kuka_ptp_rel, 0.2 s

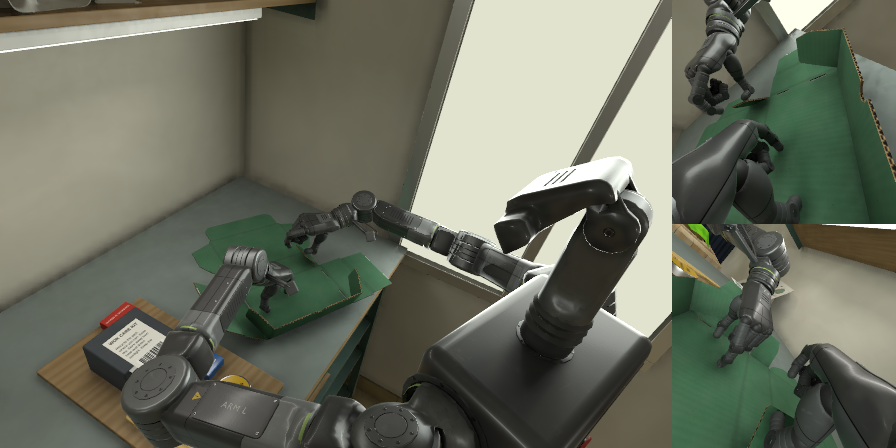R joints 63 26 -58 58 122 -55 -80, 612 -55 914, 20 50 -84, 13 84 53, 30, tips 17 16 107, 16 77 107, 6 44 74, -10 40 66, -22 39 60. L joints 69 32 -74 87 80 -54 -18, 522 53 864, 1 -1 -100, -41 91 -2, 40, tips 13 -11 120, 15 -88 122, 6 -44 75, -10 -40 66, -21 -39 60. Torso joints 289. Base. Camera -60 447 1621, 59 -56 -58, -60 -79 14

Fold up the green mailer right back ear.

R: PTP_REL {A1 3.75, A2 5.27, A3 -4.30, A4 6.73, A5 -1.34, A6 -1.29, A7 7.29}
R: GRIP(29.8)
R: SET_thumb({thumb_x -1.3, thumb_y -0.5, thumb_z -0.3})
L: GRIP(42.2)
L: SET_thumb({thumb_x 0.0, thumb_y 1.3, thumb_z 0.2})
L: SET_index({index_x -0.7, index_y 1.2, index_z -1.0})
